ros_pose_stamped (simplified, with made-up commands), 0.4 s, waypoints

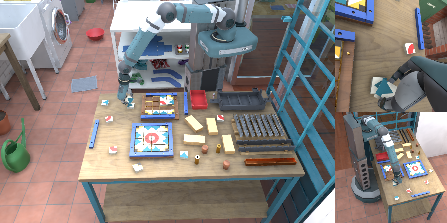R 70 -577 58, -33 36 -87, 44 -76 -48, 23, tips 15 20 124, 15 70 126, 6 44 65. Base. Camera 1234 -684 1067, -69 21 -70, 29 96 0
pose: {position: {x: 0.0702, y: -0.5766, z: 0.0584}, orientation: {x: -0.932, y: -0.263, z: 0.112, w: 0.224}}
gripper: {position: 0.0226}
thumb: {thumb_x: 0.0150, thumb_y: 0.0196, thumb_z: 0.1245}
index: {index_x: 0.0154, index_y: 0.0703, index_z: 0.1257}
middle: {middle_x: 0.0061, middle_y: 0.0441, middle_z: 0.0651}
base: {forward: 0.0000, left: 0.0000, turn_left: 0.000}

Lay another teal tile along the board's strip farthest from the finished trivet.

pose: {position: {x: 0.0727, y: -0.5323, z: 0.0633}, orientation: {x: -0.767, y: -0.540, z: 0.146, w: 0.314}}
gripper: {position: 0.0078}
thumb: {thumb_x: 0.0152, thumb_y: 0.0270, thumb_z: 0.1235}
index: {index_x: 0.0161, index_y: 0.0633, index_z: 0.1244}
middle: {middle_x: 0.0061, middle_y: 0.0446, middle_z: 0.0644}
